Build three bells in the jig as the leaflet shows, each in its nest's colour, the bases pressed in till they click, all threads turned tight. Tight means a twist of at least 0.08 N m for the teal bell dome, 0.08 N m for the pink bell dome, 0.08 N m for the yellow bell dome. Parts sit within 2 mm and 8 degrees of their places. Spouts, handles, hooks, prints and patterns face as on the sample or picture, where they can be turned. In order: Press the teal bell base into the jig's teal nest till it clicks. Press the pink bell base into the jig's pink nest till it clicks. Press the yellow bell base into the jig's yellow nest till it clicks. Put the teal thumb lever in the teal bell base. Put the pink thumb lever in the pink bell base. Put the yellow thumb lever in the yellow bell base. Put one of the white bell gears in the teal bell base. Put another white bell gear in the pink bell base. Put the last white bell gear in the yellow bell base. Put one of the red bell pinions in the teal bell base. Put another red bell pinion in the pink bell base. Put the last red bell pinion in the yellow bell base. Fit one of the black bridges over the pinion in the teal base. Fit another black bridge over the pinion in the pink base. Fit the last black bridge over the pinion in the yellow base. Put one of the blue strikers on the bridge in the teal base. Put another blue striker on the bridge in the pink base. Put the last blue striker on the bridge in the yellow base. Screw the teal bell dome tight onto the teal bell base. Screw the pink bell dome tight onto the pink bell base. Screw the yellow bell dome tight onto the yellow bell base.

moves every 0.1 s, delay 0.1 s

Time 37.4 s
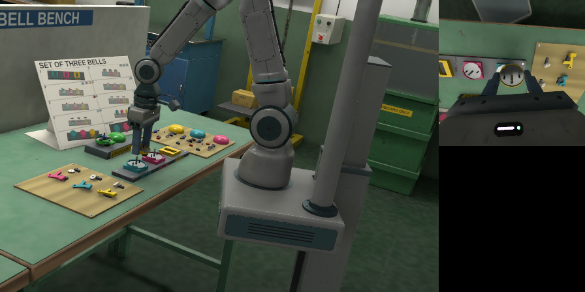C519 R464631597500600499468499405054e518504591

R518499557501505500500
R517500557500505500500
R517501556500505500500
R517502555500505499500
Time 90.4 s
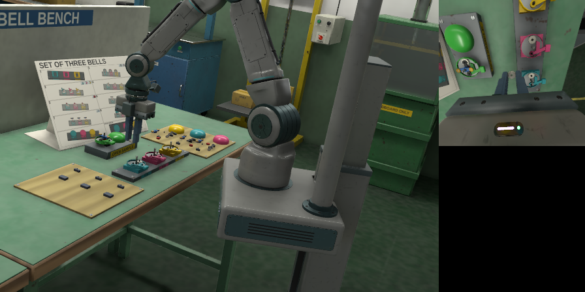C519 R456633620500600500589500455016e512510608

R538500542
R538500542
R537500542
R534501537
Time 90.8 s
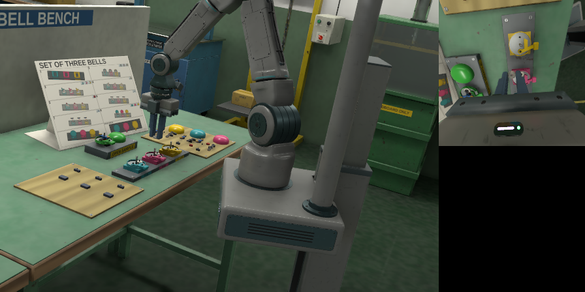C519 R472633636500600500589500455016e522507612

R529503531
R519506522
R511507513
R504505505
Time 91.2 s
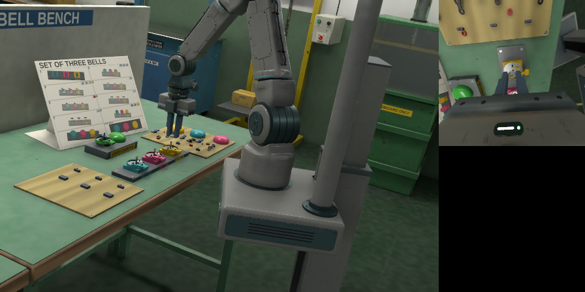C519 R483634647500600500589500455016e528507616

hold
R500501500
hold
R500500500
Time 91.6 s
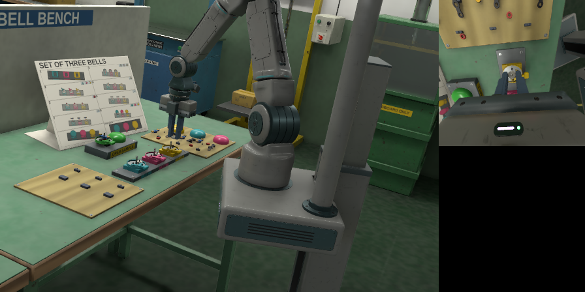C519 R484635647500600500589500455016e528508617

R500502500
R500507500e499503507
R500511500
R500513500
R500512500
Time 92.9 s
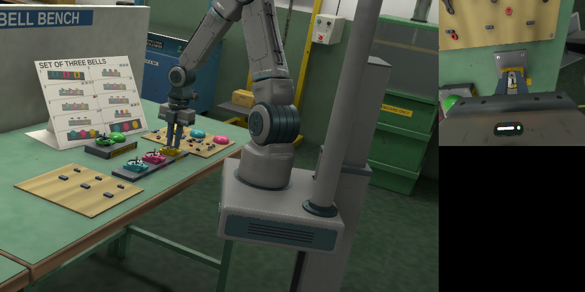C519 R484643647500600500589500455016e524511622

R500500500500500500510
R500500500500500500508
hold
hold
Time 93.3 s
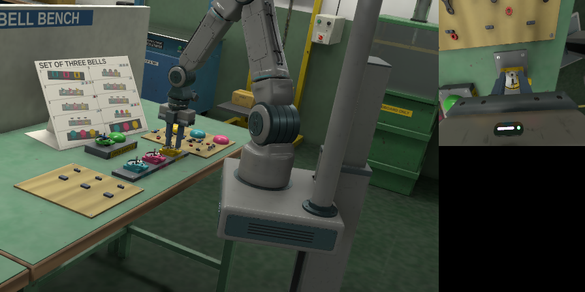C519 R484643647500600500589500455024e524511622

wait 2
R500492500
R501485501
R503477504500499500500
R506476508500497500496
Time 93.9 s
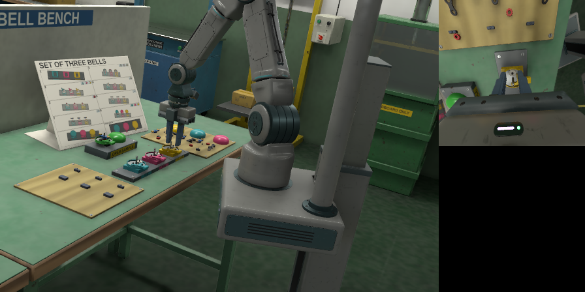C519 R484640648500600500589500455024e526510620

R514480520500493500500
R523488531500490500500
R530495540500488500500
R533499544500487500500
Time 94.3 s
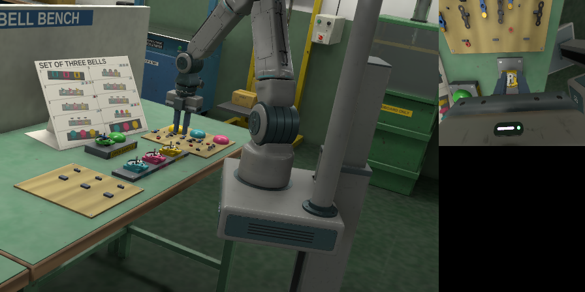C519 R490632654500600500593500462020e533507618

R533501545500487500500
R533502544500487500500
R530506540500487500500
R526510534500486500500
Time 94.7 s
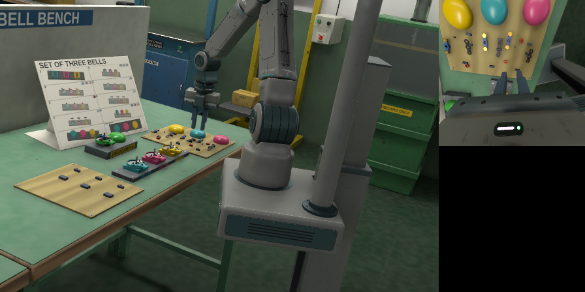C519 R504632671500600500598500480020e541509625

R519517526500486500500
R513521518501487500500
R507521510501490500500
R503516504501493500500
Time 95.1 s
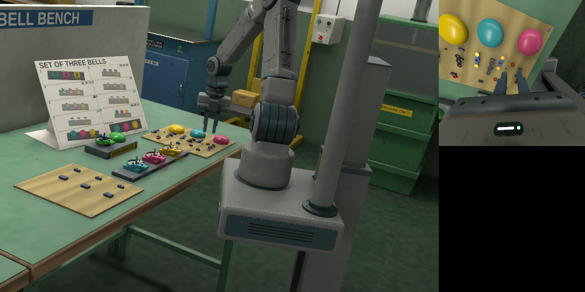C519 R513638682500600499600500499020e546514634

R501509501500496500500
hold
hold
hold
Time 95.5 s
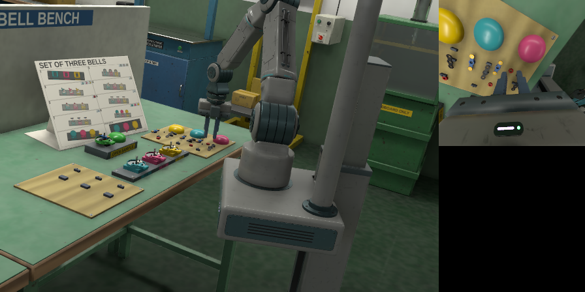C519 R514643683500600500600500506020e546517638

hold
R499506500
R498512499
R498515499
R499512500
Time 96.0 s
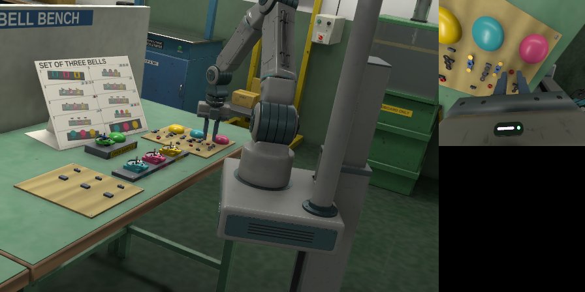C519 R513646683500600500600500506020e545518639

R500508500
R500505500
R500503500500500500486
hold
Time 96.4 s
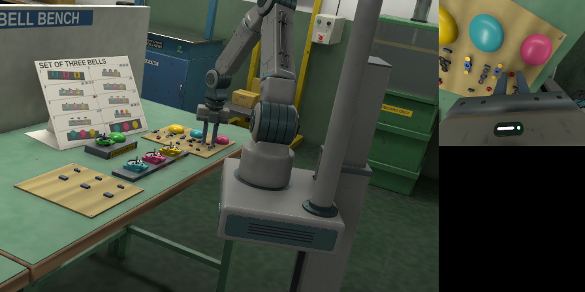C519 R513648683500600500600500506020e544520641

hold
hold
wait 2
R500493500
R499484499
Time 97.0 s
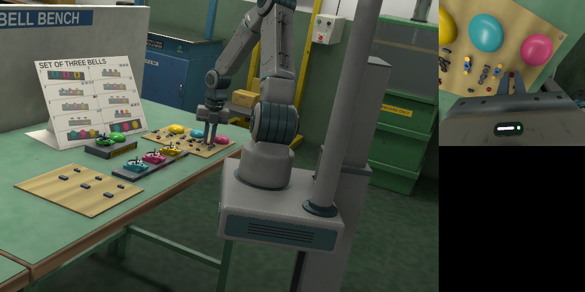C519 R513648683500600500600500506011e544520642

R497471494501501500500
R493465487500503500500
R485467474500505500500
R478477462500507500500
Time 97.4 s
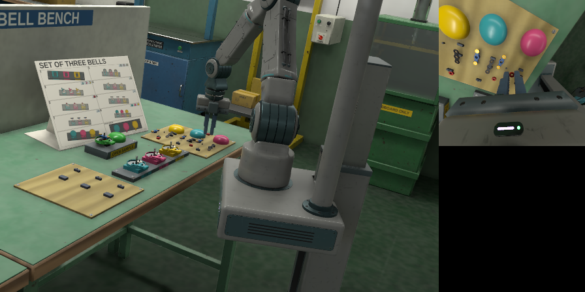C519 R511637680500600500600500503011e545514634

R473488453500508500500
R471495450499509500500
R471499449499509500500
R471500448500508500500
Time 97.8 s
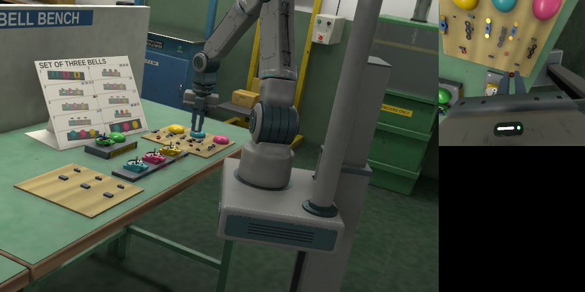C519 R499632662500600500600500491011e540508622

R471500448500508500500
R471500448499509500500
R471500449499509500500
R471500449500509500500
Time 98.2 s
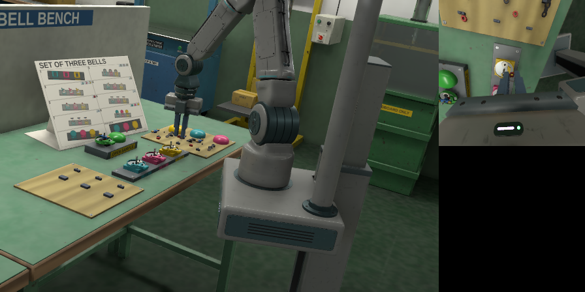C519 R486632641500600500598500479011e533505614

R471500448500509500500
R471500448499509500500
R471500448499509500500
R471500450500508500500
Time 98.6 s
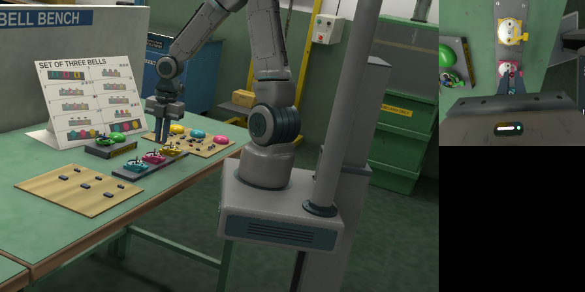C519 R473632621500600500595500467011e526505607

R474502453500508500500
R477503460500508500500
R484506472499506500500
R490507484499504501500
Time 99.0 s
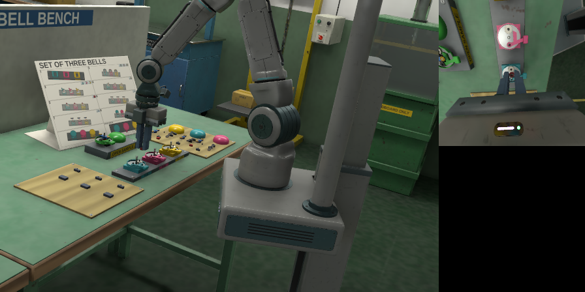C519 R462633604501600501590500457011e518506602

R496506494
R499502498500501500500
hold
hold
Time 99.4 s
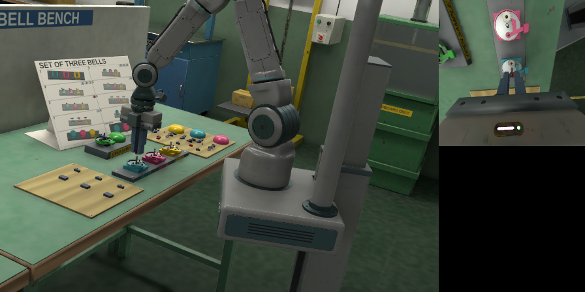C519 R460635601500600500589500455011e514507601

hold
R501502501
R501504501
R500506500
R500506500
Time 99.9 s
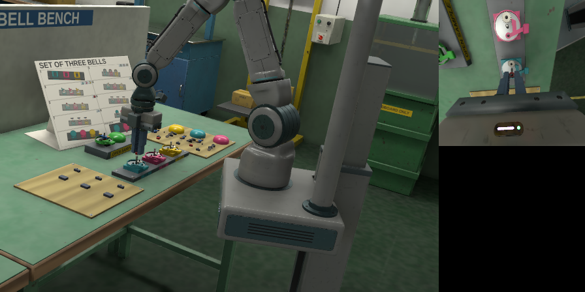C519 R461636602500600500589500455011e514508602

R500506500
R500507500
R500511500
R500513500
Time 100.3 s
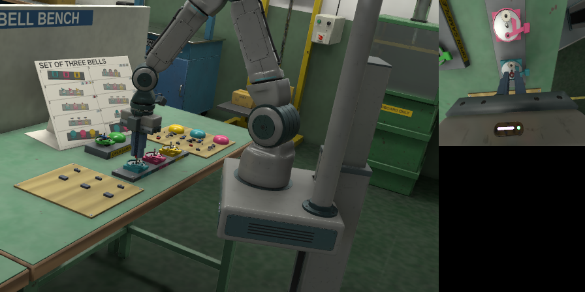C519 R461638602500600500589500455011e512509602

R500511500
R500506500
hold
hold
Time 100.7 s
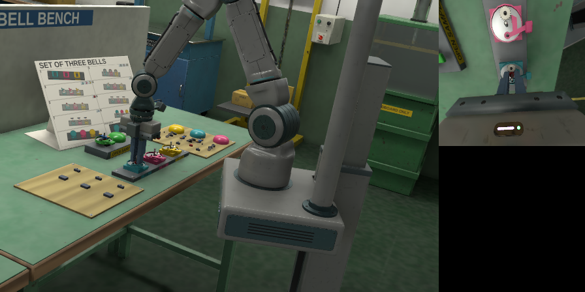C519 R461643602500600500589500455011e508511603

hold
R500500500500500500510
R500500500500500500508
hold
hold
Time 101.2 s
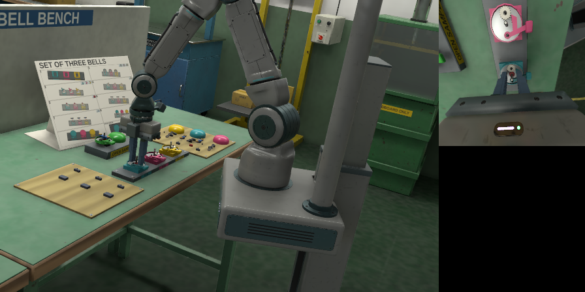C519 R461643602500600500589500455019e508511603

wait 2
R500492500
R500483501
R502476506
R506475514500499500503
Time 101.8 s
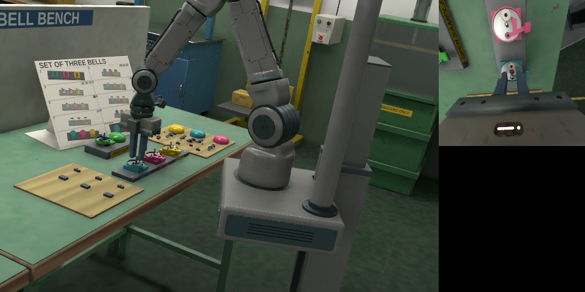C519 R461638602500600500589500455019e511509602

R513481529500498500500
R520490542500497500500
R523497551500497500500
R524499554500497500500
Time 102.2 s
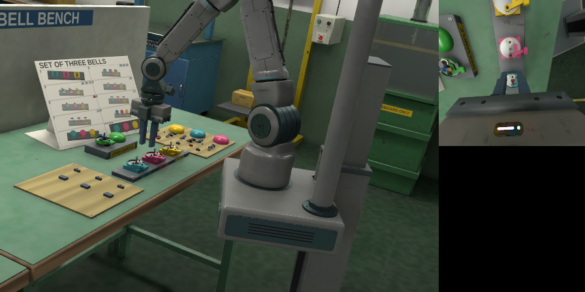C519 R467632614500600500591500458022e520506603

R525500554500497500500
R526500554500497500500
R525500554500497500500e515503521
R525500555501497500500e515504522
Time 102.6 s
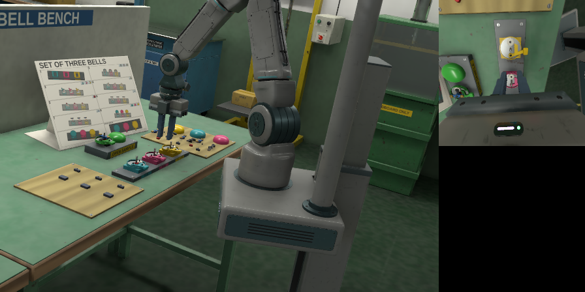C519 R479632635500600500592500461022e527505610

R525500555501497500500
R525501554501496500500
R524503553500496500500
R523507551500497500500
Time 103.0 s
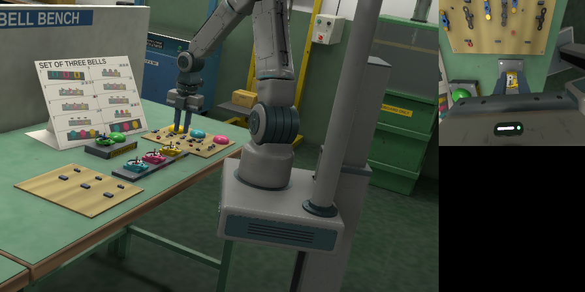C519 R490632657500600500594500466022e533507618

R519516542500497500500
R514523531501497500500
R508524518
R503518508501499500500
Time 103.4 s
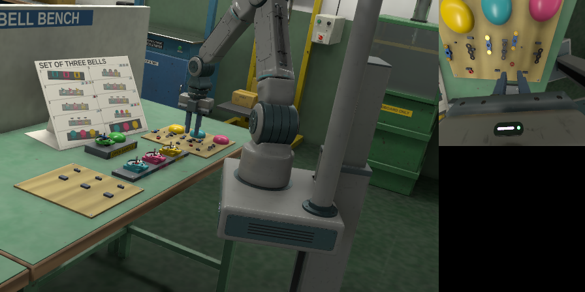C519 R498639672500600500595500470022e536513630

R501510501500499500500
hold
hold
hold
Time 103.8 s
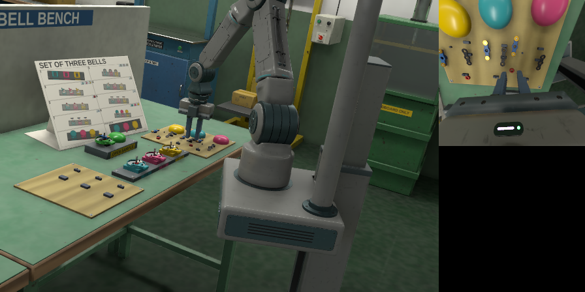C519 R498642673500600500596500471022e535515634

hold
R500500500
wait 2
R500506499
R500512499
R500515499
R500513500
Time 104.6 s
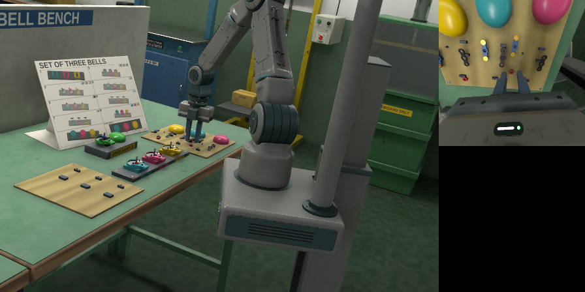C519 R498646673500600500596500471022e535516635

R500508500
R500504501
R500501501
hold
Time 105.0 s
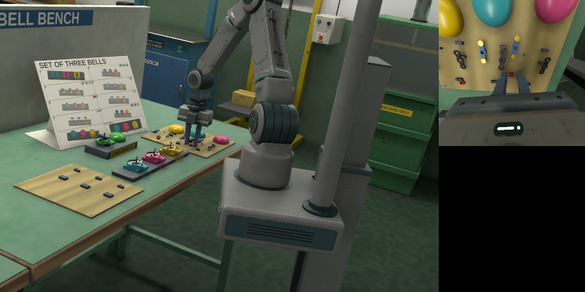C519 R498649673500600500596500471022e533518637

hold
R500500500500500500485
hold
hold
hold
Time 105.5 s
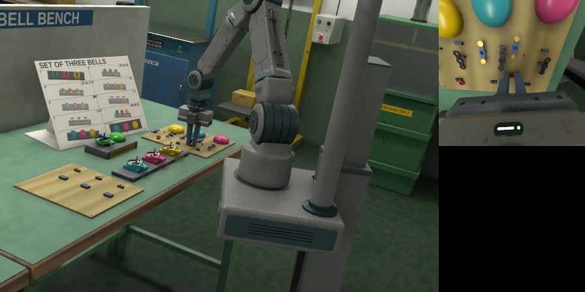C519 R498649673500600500596500471011e533518637

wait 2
R500492500
R500483499
R498473495
R496469489500502499500
R490471480500503499500
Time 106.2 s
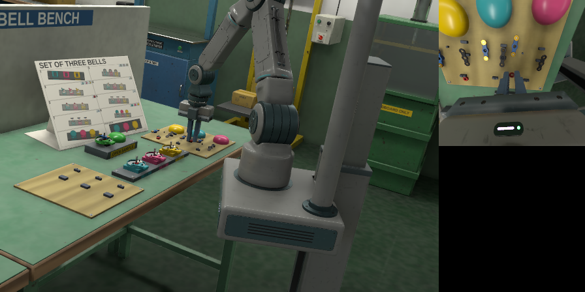C519 R498643672500600500596500471011e535515633

R486477471500504500500
R481486460500504500500
R478493452500504500500
R475498447499504500500
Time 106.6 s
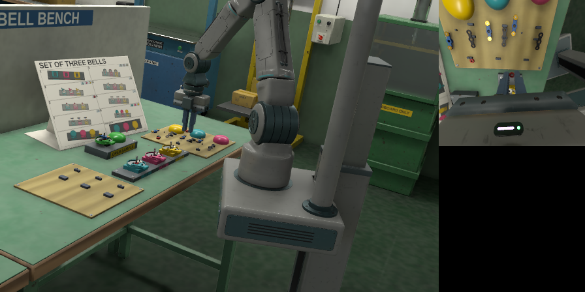C519 R492633662500600501594500466011e534509622

R475499446499504500500
R475500446499504500500
R475500447500504500500
R478502451500504500500
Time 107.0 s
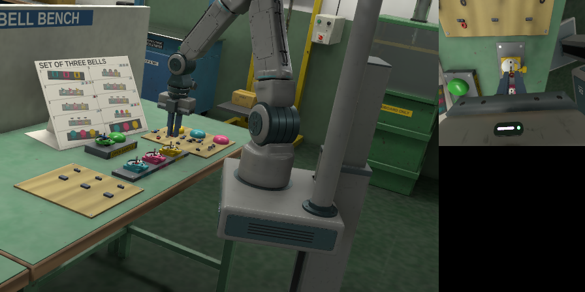C519 R481633641500600500592500461011e529506613

R481503458500504500500
R487506471499503500500
R492507483499503500500
R496506493
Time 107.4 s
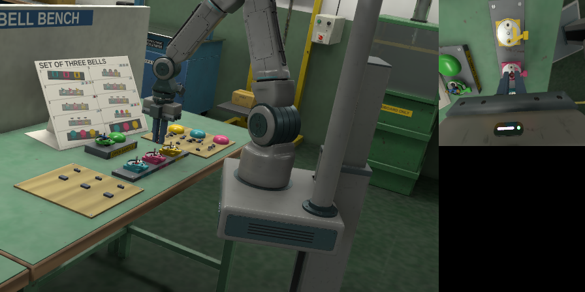C519 R472634624500600500590500456011e523506608

hold
hold
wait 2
R500502500
R500504500
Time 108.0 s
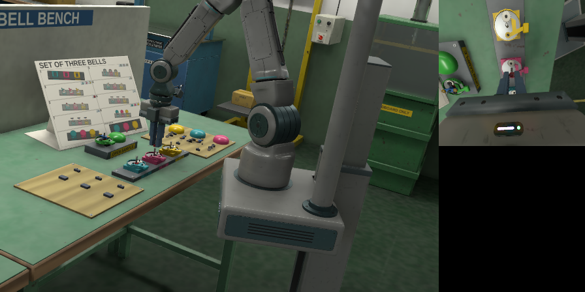C519 R471635623500600500589500455011e521507608

R500505500
R500505500
R501506500
R500508501
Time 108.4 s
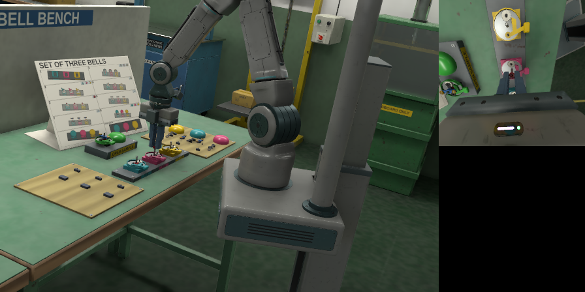C519 R471637623500600500589500455011e520507609

R500511500
R500512500
R500509500
R500506500
